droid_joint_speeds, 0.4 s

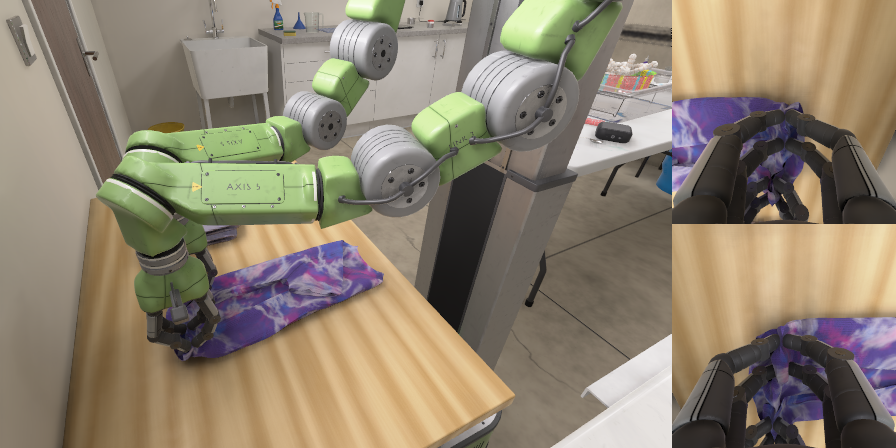R joints -17 18 19 61 139 120 -25, 550 -52 34, 0 0 -100, -100 -2 0, 0, tips 18 -9 144, 18 5 142, -18 9 143, -18 -8 143. L joints -15 14 34 47 39 -117 -125, 565 70 47, 0 0 -100, 100 2 0, 0, tips 18 8 144, 18 -7 143, -18 -7 143, -18 9 144. Torso joints 768. Base. Camera 525 508 518, -36 -74 -57, -90 43 1

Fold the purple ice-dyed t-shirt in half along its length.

[-0.02, -0.14, 0.17, 0.14, -0.16, 0.26, -0.14, 1.00, 0.000, 0.000, 0.000, 0.000, 0.000, 0.000, 0.000, 0.000, 0.000, 0.000, 0.000, 0.000, -0.01, -0.12, 0.17, 0.07, 0.10, -0.18, 0.11, 1.00, 0.000, 0.000, 0.000, 0.000, 0.000, 0.000, 0.000, 0.000, 0.000, 0.000, 0.000, 0.000, 0.000, 0.000, 0.000, 0.000]
